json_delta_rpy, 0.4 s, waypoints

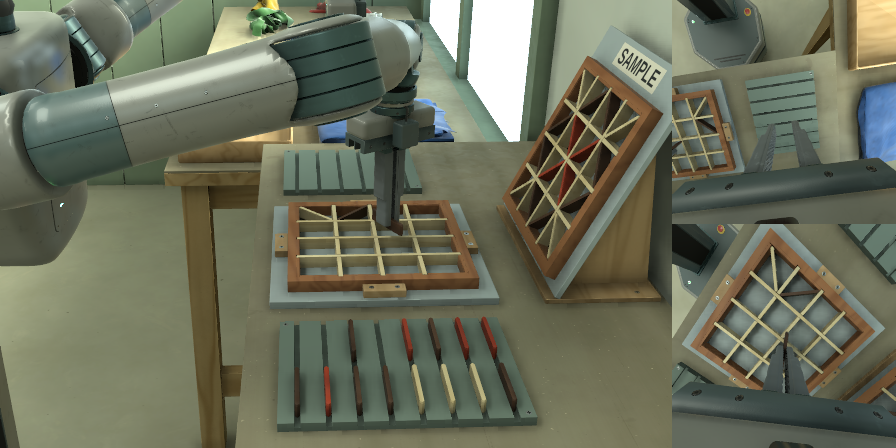R 587 33 58, 0 -1 -100, 85 53 -1, 5. L 530 372 156, 0 0 -100, 0 100 0, 30. Camera 455 -1127 602, 4 90 -43, 100 -4 0

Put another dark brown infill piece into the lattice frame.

{"right": {"position": {"x": 11.4, "y": 86.5, "z": -7.6}, "rotation": {"roll": 0.4, "pitch": -0.4, "yaw": 11.1}, "grip": 0.00}, "left": {"position": {"x": 0.0, "y": 0.0, "z": -0.1}}}
